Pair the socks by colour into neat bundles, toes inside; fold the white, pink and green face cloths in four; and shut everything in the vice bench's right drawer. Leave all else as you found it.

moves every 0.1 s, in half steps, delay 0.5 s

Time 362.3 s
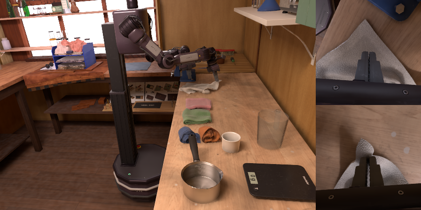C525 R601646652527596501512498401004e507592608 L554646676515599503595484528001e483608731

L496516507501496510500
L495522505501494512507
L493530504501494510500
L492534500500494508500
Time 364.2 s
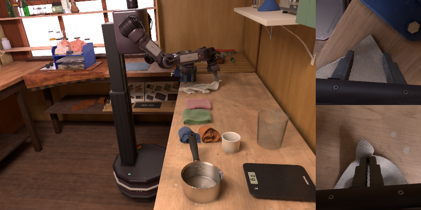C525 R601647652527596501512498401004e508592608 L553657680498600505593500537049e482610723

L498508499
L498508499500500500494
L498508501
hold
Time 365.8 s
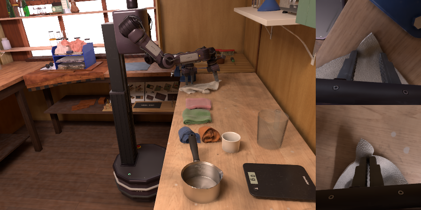C525 R601646652527596501512498401004e508592608 L553659678499600505593499537036e481610722

hold
hold
hold
L496504501501500502493
hold
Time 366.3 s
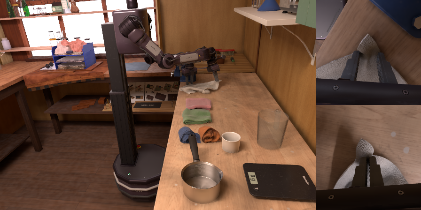C525 R601646652527596501512498401004e508592608 L553659678498600505593500537023e481610721

L496506499
hold
L496506501502500499493
hold
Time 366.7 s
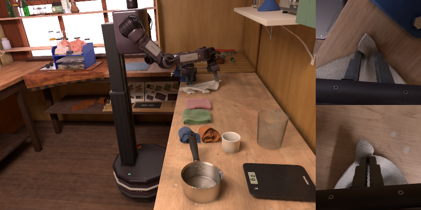C525 R601646652527596501512498401004e508592608 L553659678498600504593500537016e481610721

hold
hold
L498506501500500500495
L498506499500500500495
L496504499
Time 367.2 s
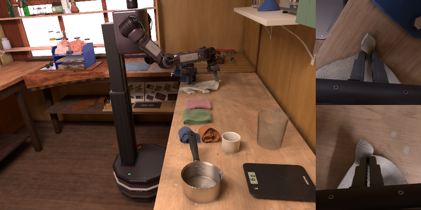C525 R601646652527596501512498401004e508592608 L553659678498600505593500537009e481610721

hold
L496506499
hold
hold
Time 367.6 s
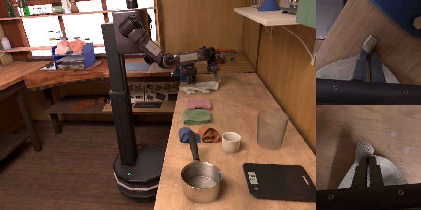C525 R601646652527596501512498401004e508592608 L553659678499600505593499537005e481610721

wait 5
L498498499
R498496499502502499500 L499488496501502498500
R495490497 L502468493502504493500
R492486494504504499500 L504448493503506489490
R491480490502506499500 L506442492501510483500
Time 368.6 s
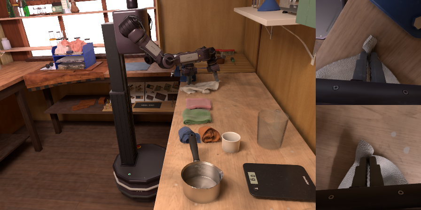C525 R601646652527596501512498401004e508592608 L553659678499600505593499537005e481610721

R490478488499510498500 L510442491496516478500
R491476484496512495500 L508444492493518477500
R491470476496512495500 L504454493494520477500
R490468472499514496500 L507460494494524479500
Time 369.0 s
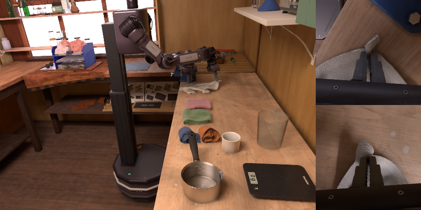C525 R600645652527596503510500401004e506593608 L554653677503600507594495534005e485609726

R489468470499516496500 L509460495497524480500
R491464467500518494500 L511458495498524480500
R489462468502518491500 L513456496503524481500
R485462469504520491500 L515458496506524484500
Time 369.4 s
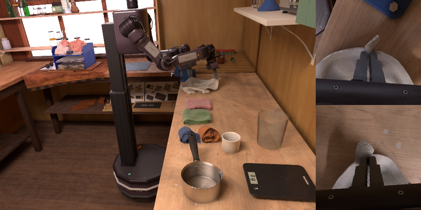C525 R599639648529596499503498400004e504595607 L556641676521598501595479522004e483608732

R485460469507520488500 L517458495508522483500
R485460469508520485500 L517462495508522483500
R485462469508522483500 L518462497508522483500
R485462469508522483500 L518462497510520485500
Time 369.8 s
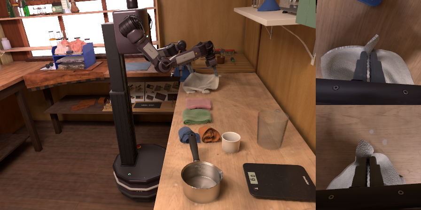C525 R597632642533594495490499401004e501598603 L559632675535594495594466504004e480607735

R486462471510522483500 L518464497510518485500
R484462473510522483500 L519464495508518485500
R485462475510522483500 L517464495509518487500
R485462477510520485500 L520464497509518489500
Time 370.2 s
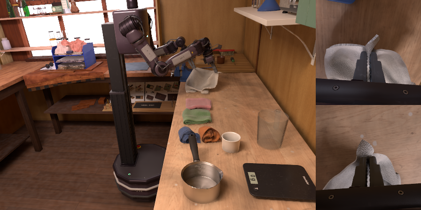C525 R594623635543590495474506404004e495602598 L563624675545589493588455486004e483606738

R486464479511518489500 L520464497510518491500
R488466480509518489500 L519466495510518491500
R489468482509518489500 L521468494511518489500
R489470484511516489500 L521470494511516489500
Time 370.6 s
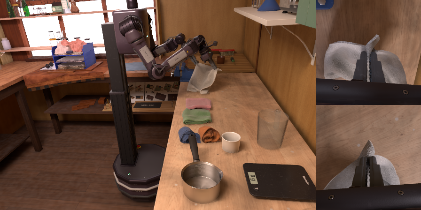C525 R591616630552585493462516409004e491603592 L567617674552585493581448473004e486604740

R487470485511514489500 L519470493511514489500
R487470485511514489500 L519470493509514489500
R488472487511514489500 L519470493509514487500
R489472489509514489500 L519470493511514487500
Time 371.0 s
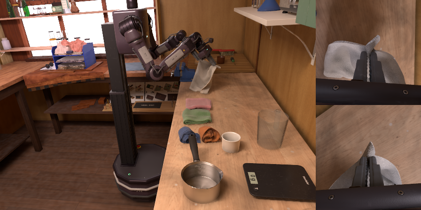C525 R589607625560580492450529418004e488604585 L573609673558581492571444456004e491604738

R490470488509514489500 L521470492511514487500
R491466490511512489500 L521468492509512487500
R490466493511512487500 L519466493509512487500
R488464493509512487500 L519462493511512487500
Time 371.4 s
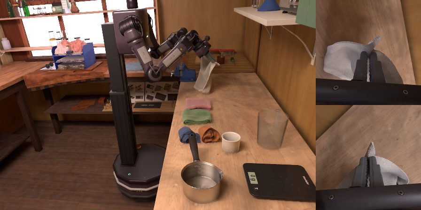C525 R586601622566575492445540427004e486603580 L578602672564576491561443445004e494603737

R489460491507510488500 L519460493511512487500
R490456493509508487500 L521456492511512487500
R490456494509508489500 L519456493511512487500
R491466496506506492500 L513466494509510489500
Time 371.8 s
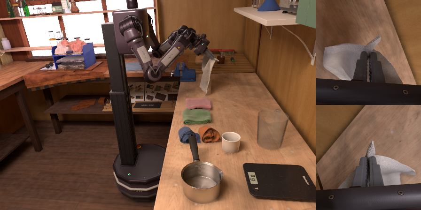C525 R585594620571570491442551436004e486602574 L583595670570570490549442435004e499602737

R494478500503504495500 L507478496
R496490499501502498500 L501490498501502498500
hold
R498500501
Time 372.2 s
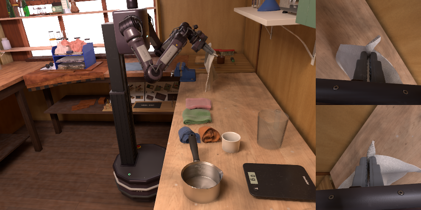C525 R583586618576564490443559443004e486600570 L587587669576565490538443427004e502601736

hold
hold
hold
hold
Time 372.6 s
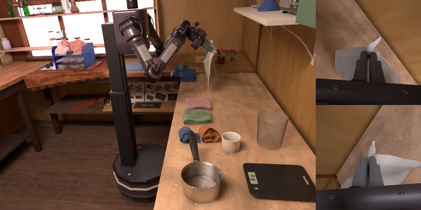C525 R582582618578562490443562446004e488598569 L589584668578562489534445424004e505600735

hold
hold
hold
hold
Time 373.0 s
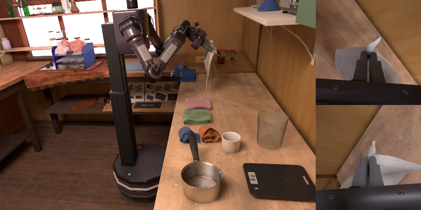C525 R582582618578562490443562446004e488598569 L589584668578562489534444424004e505600735

hold
hold
hold
hold
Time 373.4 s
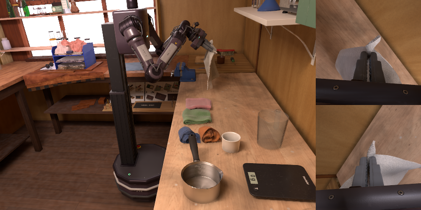C525 R582582618578562490443562445004e488598569 L589584668578562489534444424004e505600735

hold
hold
hold
hold
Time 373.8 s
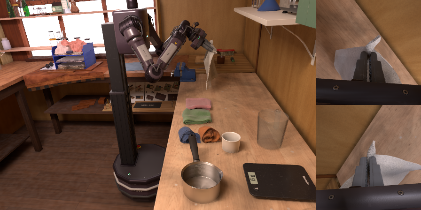C525 R582582618578562490443562445004e488598569 L589584668578562489534444424004e505600735

hold
hold
hold
hold
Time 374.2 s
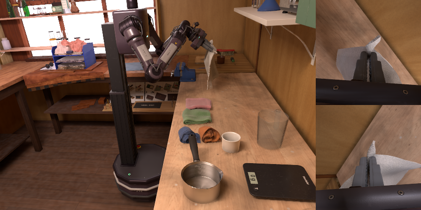C525 R582582618578562490443562445004e488598569 L589584668578562489534444424004e505600735

hold
hold
hold
hold
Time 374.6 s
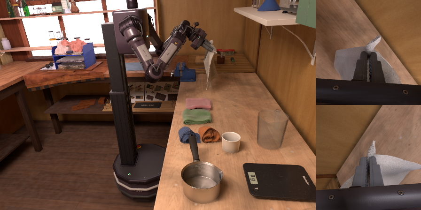C525 R582582618578562490443562445004e488598569 L589584668578562489534444424004e505600735

hold
hold
hold
hold
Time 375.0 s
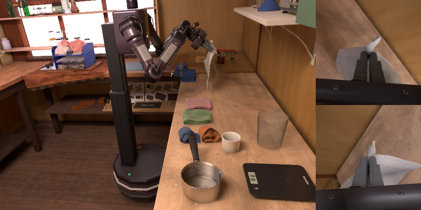C525 R582582618578562490443562445004e488598569 L589584668578562489534444424004e505600735

hold
hold
hold
hold
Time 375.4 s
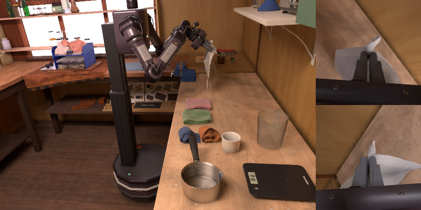C525 R582582618578562490443562445004e488598569 L589584668578562489534444424004e505600735

hold
hold
hold
hold
